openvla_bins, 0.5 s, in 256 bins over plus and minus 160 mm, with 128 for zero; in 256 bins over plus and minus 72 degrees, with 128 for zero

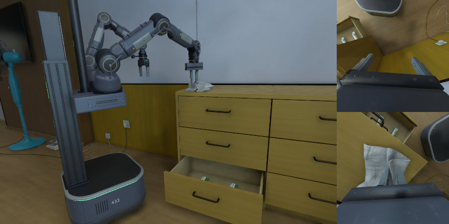R 174 -209 1314, 5 97 23, -99 9 -14, 20. L -191 -295 1550, 5 97 24, -55 -17 81, 110. Camera 921, -5 -97 -24

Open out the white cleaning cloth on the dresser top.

127 142 121 128 123 127 46 128 128 128 128 128 128 255
